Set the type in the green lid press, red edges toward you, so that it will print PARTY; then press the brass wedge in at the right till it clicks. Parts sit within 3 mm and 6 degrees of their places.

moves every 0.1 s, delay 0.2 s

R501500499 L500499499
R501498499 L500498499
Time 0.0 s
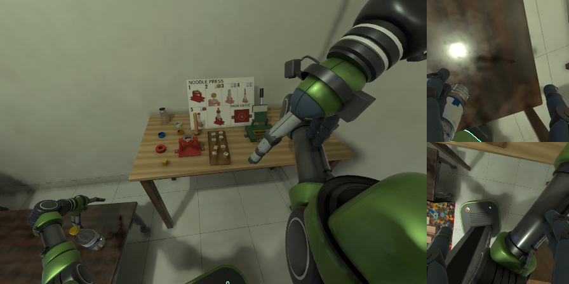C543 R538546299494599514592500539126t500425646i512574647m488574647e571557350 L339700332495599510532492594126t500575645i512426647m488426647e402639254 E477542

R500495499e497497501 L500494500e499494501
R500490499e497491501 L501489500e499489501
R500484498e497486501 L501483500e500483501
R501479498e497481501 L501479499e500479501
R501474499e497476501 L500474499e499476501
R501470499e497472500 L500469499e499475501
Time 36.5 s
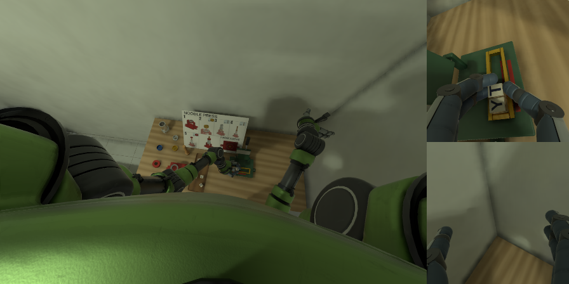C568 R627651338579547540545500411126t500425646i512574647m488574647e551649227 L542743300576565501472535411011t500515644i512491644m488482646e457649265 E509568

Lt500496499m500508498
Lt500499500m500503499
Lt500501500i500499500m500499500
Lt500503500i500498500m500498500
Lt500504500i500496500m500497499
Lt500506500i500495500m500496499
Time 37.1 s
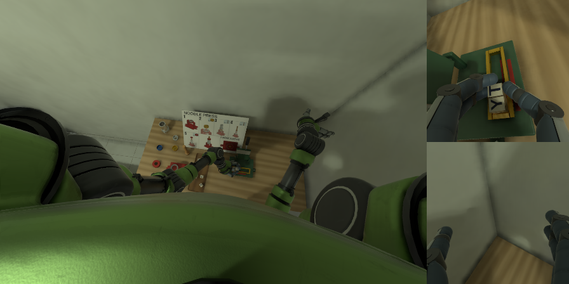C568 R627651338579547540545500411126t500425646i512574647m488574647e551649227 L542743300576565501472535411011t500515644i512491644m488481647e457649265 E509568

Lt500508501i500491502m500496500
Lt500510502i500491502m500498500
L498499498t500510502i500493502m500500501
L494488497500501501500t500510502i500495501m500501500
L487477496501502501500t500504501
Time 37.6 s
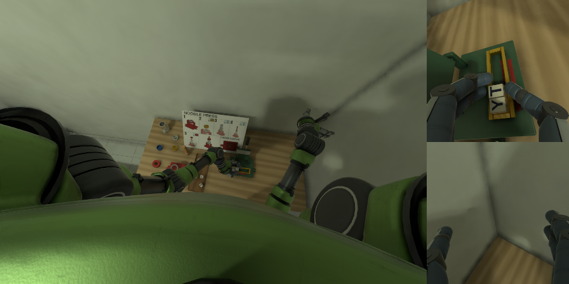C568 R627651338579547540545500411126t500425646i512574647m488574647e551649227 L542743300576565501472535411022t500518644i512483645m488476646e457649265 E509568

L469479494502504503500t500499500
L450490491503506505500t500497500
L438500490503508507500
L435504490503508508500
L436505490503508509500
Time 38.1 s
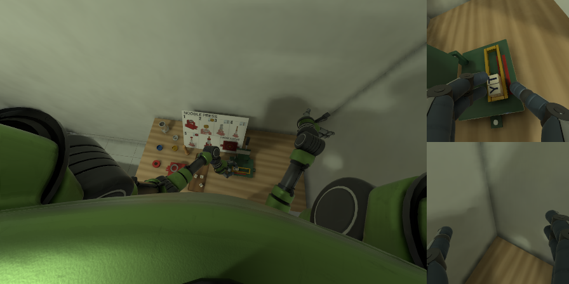C568 R627651338579547540545500411126t500425646i512574647m488574647e551649227 L532737298574568499466535413030t500525645i512478646m488477646e449650256 E509568

L436505489503508509500
L436505489503509510500
L435506489503509511500
L436506489502508511500
L437506489502508511500
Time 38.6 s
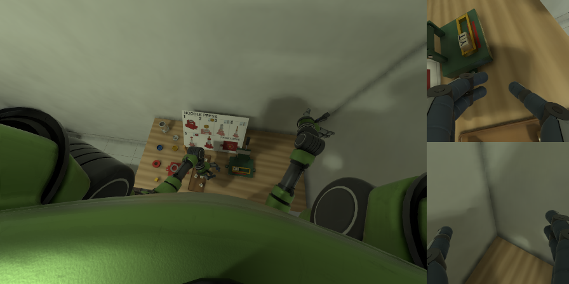C568 R627651338579547540545500411126t500425646i512574647m488574647e551649227 L502739294564577493451534420029t500524645i512478646m488477646e443649243 E509568

L443505490501507510500
L453504492501506509500
L470502495501504506500
hold
L496501499
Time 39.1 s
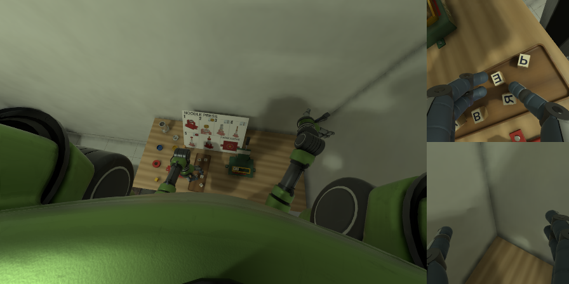C568 R627651338579547540545500411126t500425646i512574647m488574647e551649227 L475742289551586488437527427029t500524645i512478646m488477646e445647235 E509568

hold
L500500499
L500501499
L500507500
L500515500500501501500
L500519500
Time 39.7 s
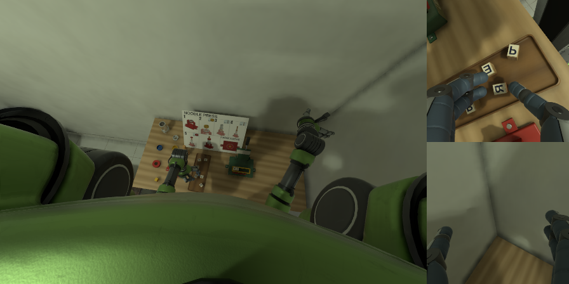C568 R627651338579547540545500411126t500425646i512574647m488574647e551649227 L472742289548587488435526428029t500524645i512478646m488477646e446647233 E509568

L500518500
L500512499
hold
hold
hold
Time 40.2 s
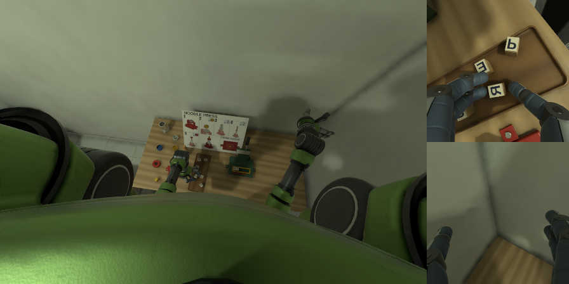C568 R627651338579547540545500411126t500425646i512574647m488574647e551649227 L472749289547587488434525429029t500524645i512478646m488477646e446648238 E509568

Lt500496500i500503500m500504500
Lt500488500i500511500m500511500
Lm500511500
Lt500498499i500502499m500502499
Lt500497498i500501499m500504498
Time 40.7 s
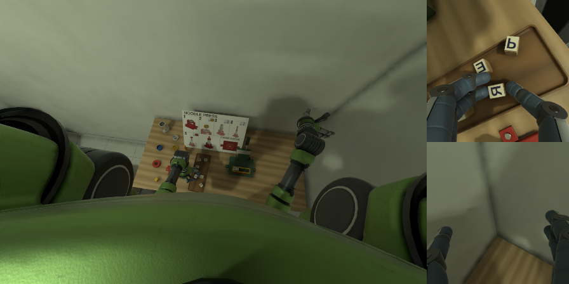C568 R627651338579547540545500411126t500425646i512574647m488574647e551649227 L472750289547587488434525429017t500517646i512483646m488482647e446648238 E509568

Lt500493496i500503498m500508496
L500497500
L501485500t500492498i500504499
L504471500501499499500t500493498m500509497
L520466501504497496500t500494498
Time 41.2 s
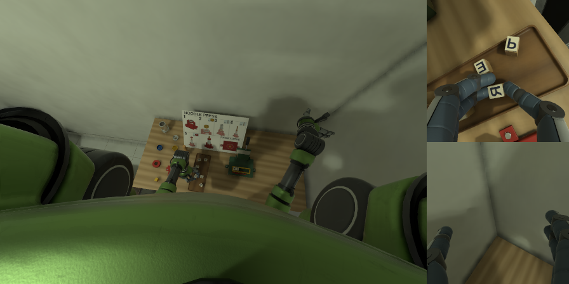C568 R627651338579547540545500411126t500425646i512574647m488574647e551649227 L472750289547587488434525429013t500515644i512488645m488483646e446648238 E509568

L538469503507495493500t500494498i500501500m500511497
L552478504508494491500
L559486506509493490500
L562494506507493490500
L563498507505492492500
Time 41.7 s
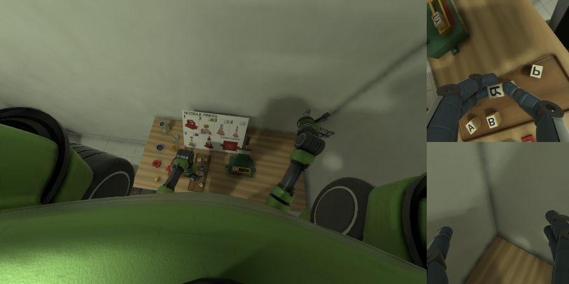C568 R627651338579547540545500411126t500425646i512574647m488574647e551649227 L486737291554584498441536428011t500515644i512490644m488482647e441646232 E509568

L564500507502492494500
L564499508500492497500
L565500507497493500500
L565500508495493503500
L565499508493492505500
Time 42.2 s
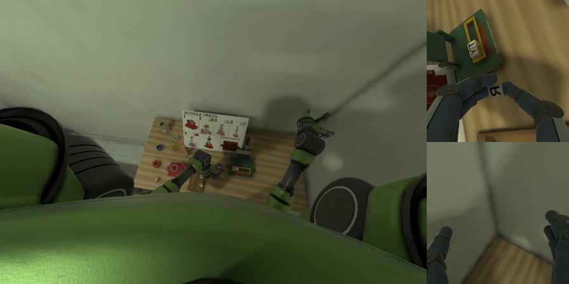C568 R627651338579547540545500411126t500425646i512574647m488574647e551649227 L515736294560579510453545424011t500515645i512491644m488482647e437648241 E509568

L564499508492492507500
L557499507491493508500
L546499505492495508500
L528498503495497505500
hold
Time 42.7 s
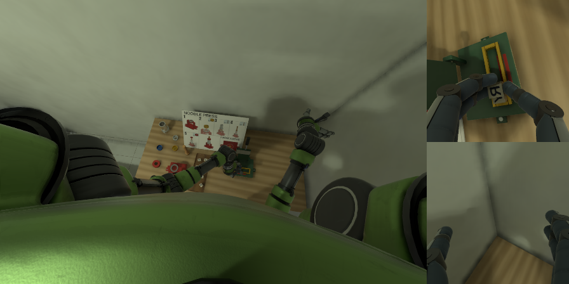C568 R627651338579547539545500411126t500425646i512574647m488574647e551649227 L543736298551586507459531414011t500515645i512491644m488482647e455650261 E509568

hold
hold
hold
hold
hold
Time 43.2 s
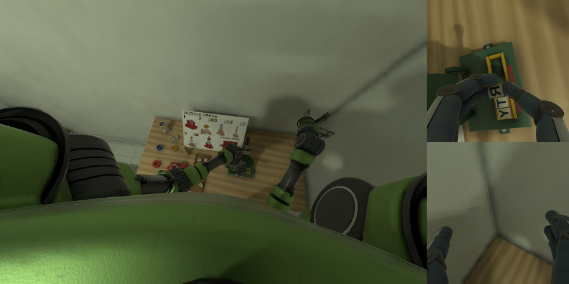C568 R627651338579547540545500411126t500425646i512574647m488574647e551649227 L548735299548588505460527413011t500515645i512491644m488482647e463648266 E509568

L499506500
L499511500
L498514500
L498513500500500499500i500501500m500512496
L498511500
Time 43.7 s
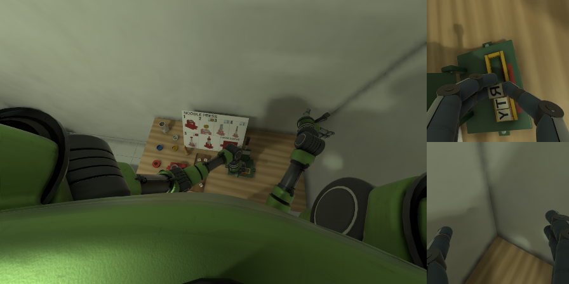C568 R627651338579547540545500411126t500425646i512574647m488574647e551649227 L548738299548587505460527413011t500515645i512491644m488482647e464648266 E509568

L498508501
L498506501
L497505500
L498504499
L498502499
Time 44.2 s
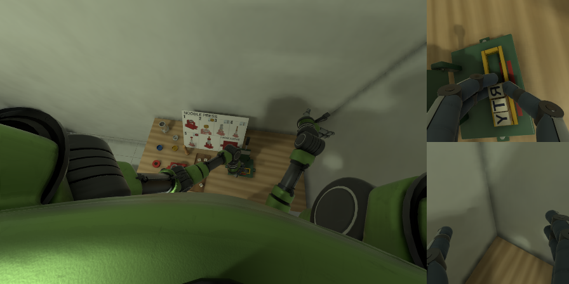C568 R627651338579547540545500411126t500425646i512574647m488574647e551649227 L547743299549587505460527412011t500515645i512491644m488483647e466648268 E509568

hold
hold
Lt500497499m500506498
Lt500501500m500501500
Lt500502500i500498500m500499500
Lt500503500i500497500m500498500
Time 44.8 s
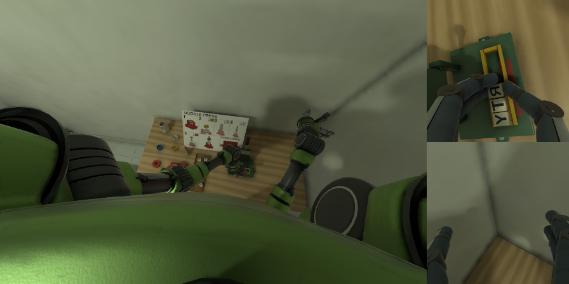C568 R627651338579547540545500411126t500425646i512574647m488574647e551649227 L547743299549587505460527412011t500515644i512491644m488482647e466647268 E509568

Lt500505500i500495500m500497499
L498501499t500508501i500491501m500495499
Lt500509502i500491502
Lt500510502i500492502m500498500
Lt500511502i500495501m500501500
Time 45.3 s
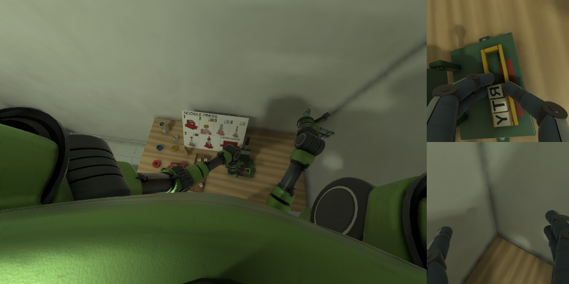C568 R627651338579547540545500411126t500425646i512574647m488574647e551649227 L547743299549587505460527412019t500517643i512485645m488477646e466647268 E509568

Lt500511503i500497501
L496496498t500511503
L496482500501502500500t500500501
L484477503503508499500t500496499i500499500
L466484508507517498500t500495499
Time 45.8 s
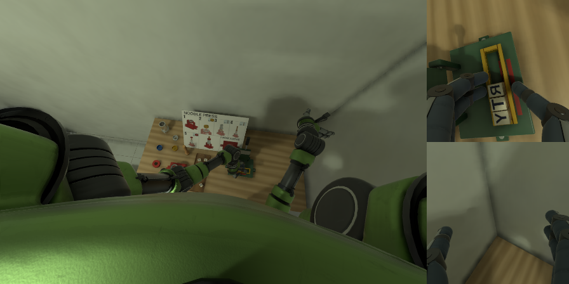C568 R627651338579547540545500411126t500425646i512574647m488574647e551649227 L546742299549587505460527413034t500529646i512478647m488477646e465648268 E509568

L450495512510524498500
L443502514512528499500t500498500
L442504514512529501500
L442505514512529503500
L443505514511528505500
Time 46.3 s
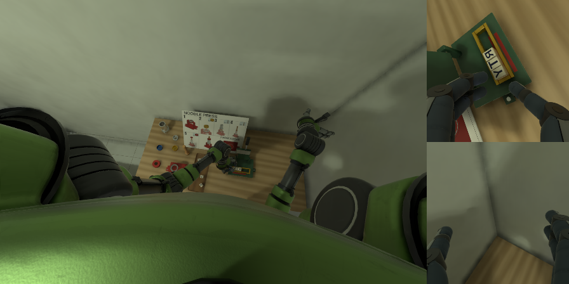C568 R627651338579547540545500411126t500425646i512574647m488574647e551649227 L529738304552586500436538433029t500524646i512478647m488477646e455649261 E509568

L443505514510528507500
L443505514508528510500
L443505514507528512500
L444505515506528514500
L445505515505529515500
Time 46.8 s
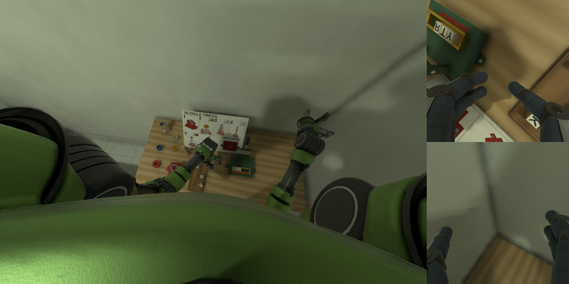C568 R627651338579547540545500411126t500425646i512574647m488574647e551649227 L505740310544590492413540470029t500524646i512478647m488477646e449650255 E509568

L449505514504527515500
L455504512502524513500
L468503508502517510500
L483502504501510506500
L494501501
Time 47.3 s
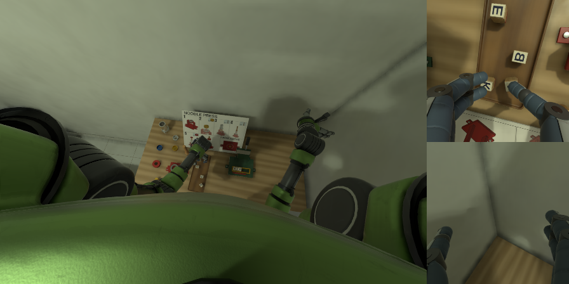C568 R627651338579547540545500411126t500425646i512574647m488574647e551649227 L481742316519597485403521512029t500524646i512478647m488477646e448650254 E509568

L499500500
hold
hold
L499507498501499500500
L497514498
L497519498501499500500
